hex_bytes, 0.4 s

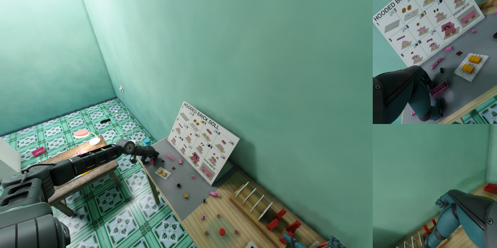R 321 483 94, 2 65 76, 100 5 -7, 96, tips 15 -12 123, 21 106 124, 4 106 125, -13 107 122. L -216 784 547, 0 100 -1, -79 -1 -62, 14, tips 17 -26 107, 17 -68 108, 7 -43 75, -10 -40 66. Base. Head 51 41. Camera 1540, 0 66 75, 100 0 0

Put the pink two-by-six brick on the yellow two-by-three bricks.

8008008008008008000008008008008008008008008008008008008007FE801805800800800EE28017C07F48048487F9800800800800800800800800800800800
